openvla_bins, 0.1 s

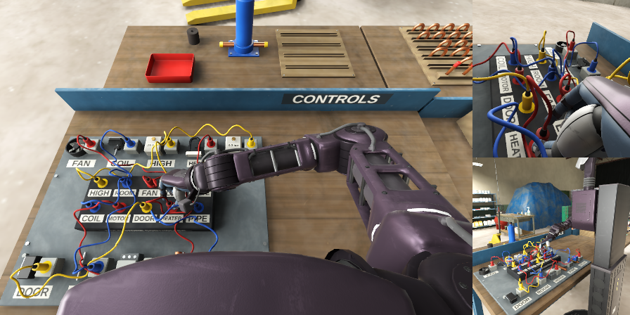R -164 108 530, -33 74 59, -77 -57 30, 11, tips 13 22 104, 13 56 106, 5 36 62, -8 34 55, -18 32 50. Base. Head 0 62. Camera 612, 0 -47 -88

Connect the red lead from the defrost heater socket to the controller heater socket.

128 128 128 128 128 128 16 128 128 128 128 127 128 128 128 128 128 128 128 128 128 128 128 128 128 128 128
